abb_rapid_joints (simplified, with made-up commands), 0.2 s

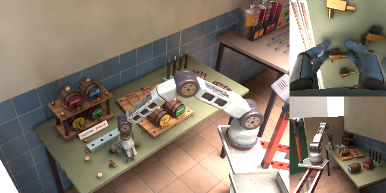R joints -3 52 82 0 46 55, 953 29 16, 0 -1 -100, 62 -78 0, 40, tips 18 -28 147, 18 28 147, -18 33 147, -18 -32 147. Torso joints 366. Base. Camera 925 1134 1329, -5 -78 -63, -100 6 0
MoveAbsJ [-2.6,51.6,82.1,-0.4,46.5,54.6], v10, fine, tool0;
g_MoveTo 40.3;
Set_thumb [18.2,-28.2,146.7];
Set_index [18.4,28.1,146.8];
Set_middle [-18.4,32.9,147.4];
Set_ring [-18.4,-32.1,147.3];
Set_torso [365.6];
Set_base [0.0,0.0,0.0];

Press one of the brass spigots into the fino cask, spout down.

MoveAbsJ [-1.8,50.7,83.1,1.2,45.2,52.6], v40, fine, tool0;
g_MoveTo 41.1;
Set_thumb [18.3,-28.5,146.7];
Set_index [18.4,28.3,147.0];
Set_middle [-18.4,24.4,146.4];
Set_ring [-18.4,-24.6,146.3];
Set_base [0.1,0.0,0.0];
